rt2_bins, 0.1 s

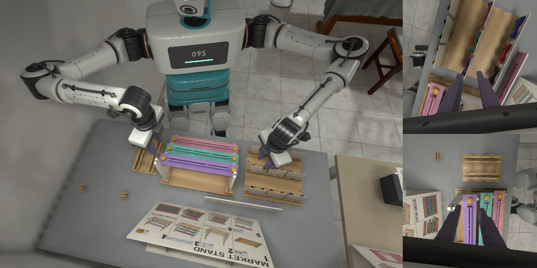R 402 -181 1069, -1 -1 -100, -90 43 0, 40. L 470 209 954, -1 0 -100, 98 20 -1, 32. Base. Camera 723 -49 1730, -47 4 -88, 12 99 -2

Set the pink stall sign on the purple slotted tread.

0 128 128 128 128 128 128 175 145 123 121 128 128 113 192 128 128 128
